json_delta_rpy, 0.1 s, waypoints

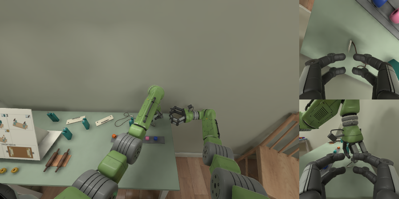R 611 -112 101, -1 100 -4, 100 1 0, 16, tips 18 -16 131, 18 16 131, -18 16 131, -18 -16 130. L 633 -1 41, 10 6 -99, -54 84 0, 15, tips 18 16 131, 18 -15 130, -18 -15 130, -18 15 130. Base. Camera 119 1 665, 76 2 -66, 3 -100 0

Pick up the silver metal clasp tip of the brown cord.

{"right": {"position": {"x": 0.4, "y": -0.1, "z": -0.9}, "thumb": {"thumb_x": 0.0, "thumb_y": 0.2, "thumb_z": 0.2}, "index": {"index_x": 0.0, "index_y": 0.1, "index_z": -0.1}, "middle": {"middle_x": 0.0, "middle_y": -0.2, "middle_z": -0.1}, "ring": {"ring_x": 0.0, "ring_y": 0.5, "ring_z": 0.2}}, "left": {"position": {"x": 0.1, "y": -2.0, "z": -4.0}, "rotation": {"roll": 0.1, "pitch": 0.1, "yaw": -1.0}, "thumb": {"thumb_x": 0.0, "thumb_y": -1.0, "thumb_z": 0.0}, "index": {"index_x": 0.0, "index_y": 0.3, "index_z": 0.2}, "middle": {"middle_x": 0.0, "middle_y": -0.2, "middle_z": 0.1}, "ring": {"ring_x": 0.0, "ring_y": 0.3, "ring_z": 0.1}}, "base": {"forward": 0.0, "left": -0.6, "turn_left": 0.0}}
